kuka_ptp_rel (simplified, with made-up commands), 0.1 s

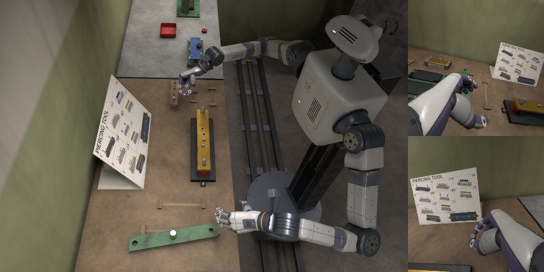R joints -12 59 11 115 59 -45 62, 526 -366 156, 35 63 -70, 88 -48 0, 2, tips 15 34 124, 16 58 125, 6 45 63, -10 43 56, -22 42 51. L joints 8 45 4 116 74 -64 40, 520 248 198, 6 -76 -65, -100 -8 0, 70, tips 15 -4 124, 21 -90 125, 4 -90 126, -13 -89 122, -28 -92 108. Torso joints 704. Base. Camera 788 676 1219, -21 -58 -79, -96 28 4

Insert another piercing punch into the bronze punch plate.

R: PTP_REL {A1 2.40, A2 0.89, A3 -2.87, A4 0.59, A5 2.92, A6 -0.14, A7 -2.83}
R: GRIP(0.0)
L: GRIP(70.2)
